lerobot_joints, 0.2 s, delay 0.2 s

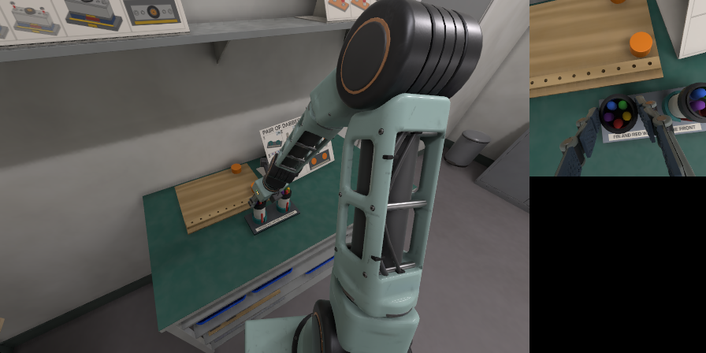R joints 10 26 20 129 24 4 -48, 498 115 136, 38 22 -90, 51 -86 0, 56. Torso joints 395. Base. Camera 1 129 736, 72 -5 -69, -7 -100 0
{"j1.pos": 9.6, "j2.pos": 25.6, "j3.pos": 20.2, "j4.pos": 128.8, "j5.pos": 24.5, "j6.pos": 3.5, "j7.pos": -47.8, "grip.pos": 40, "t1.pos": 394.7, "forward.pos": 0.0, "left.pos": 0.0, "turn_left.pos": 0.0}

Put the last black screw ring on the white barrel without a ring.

{"j1.pos": -25.3, "j2.pos": 24.6, "j3.pos": -10.4, "j4.pos": 129.5, "j5.pos": 37.3, "j6.pos": 1.6, "j7.pos": -28.8, "grip.pos": 33, "t1.pos": 394.3, "forward.pos": 0.0, "left.pos": 0.0, "turn_left.pos": 0.0}
